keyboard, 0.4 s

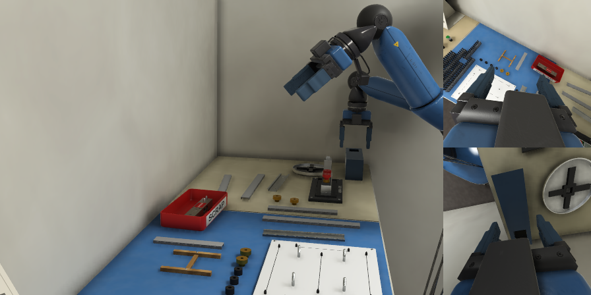R 475 390 1859, 0 100 0, -98 0 22, 80. L 167 125 1174, -74 66 -10, -13 0 99, 94. Base. Camera 497, 0 21 98, 100 0 0

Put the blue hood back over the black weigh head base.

R> f58 w1
